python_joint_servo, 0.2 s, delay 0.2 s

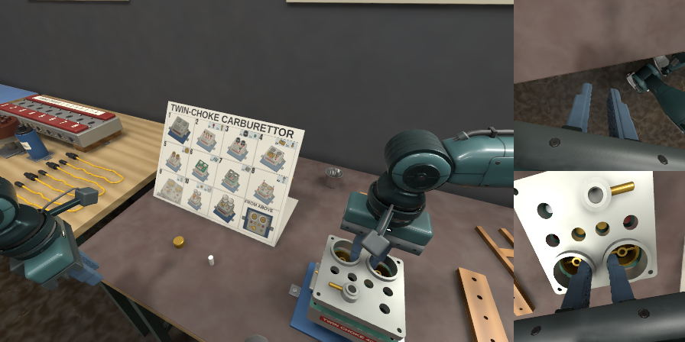R joints 109 54 -110 128 96 -79 -83, 352 -191 146, 1 1 -100, 43 90 2, 21. L joints 79 85 -87 131 85 -73 -3, 346 304 108, 13 -16 -98, -75 -66 1, 20. Torso joints 373. Base. Head 0 37. Camera 116 0 515, 80 0 -60, 0 -100 0
right.servo_j([1.900, 0.940, -1.918, 2.238, 1.672, -1.375, -1.444])
right.gripper.move(0.021)
left.servo_j([1.380, 1.485, -1.513, 2.279, 1.488, -1.276, -0.051])
left.gripper.move(0.020)
torso.move(0.373)
base.move(0.000, 0.000, 0.000)
head.move(-0.002, 0.646)

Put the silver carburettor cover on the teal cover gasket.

right.servo_j([1.883, 0.936, -1.923, 2.232, 1.663, -1.368, -1.446])
right.gripper.move(0.000)
